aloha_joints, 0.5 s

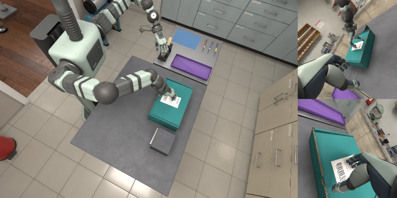R joints 114 15 63 85 51 -2 -38, 576 -35 105, -11 -4 -99, 93 36 -12, 70, tips 13 -2 105, 17 79 105, 4 82 105, -11 80 102. L joints 124 72 80 124 56 -9 -70, 457 206 212, 13 -12 -98, -73 66 -18, 47, tips 13 -10 105, 18 -69 105, 3 -70 105, -11 -70 102. Torso joints 714. Base. Camera 562 -491 929, -9 44 -89, 95 30 5
[2.160, 1.255, 1.397, 2.170, 0.970, -0.153, -1.226, 0.58, 0.013, -0.010, 0.105, 0.018, -0.069, 0.105, 0.003, -0.070, 0.105, -0.011, -0.070, 0.102, 1.997, 0.258, 1.093, 1.476, 0.891, -0.039, -0.660, 0.87, 0.013, -0.002, 0.105, 0.017, 0.079, 0.105, 0.004, 0.082, 0.105, -0.011, 0.080, 0.102, 0.714, 0.000, 0.000, 0.000]

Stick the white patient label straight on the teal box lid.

[2.158, 1.255, 1.395, 2.167, 0.969, -0.153, -1.228, 0.58, 0.013, -0.010, 0.105, 0.018, -0.069, 0.105, 0.003, -0.070, 0.105, -0.011, -0.070, 0.102, 1.988, 0.247, 1.109, 1.417, 0.884, 0.049, -0.622, 0.94, 0.013, -0.005, 0.105, 0.017, 0.082, 0.105, 0.004, 0.085, 0.105, -0.011, 0.082, 0.102, 0.714, 0.000, 0.000, 0.000]
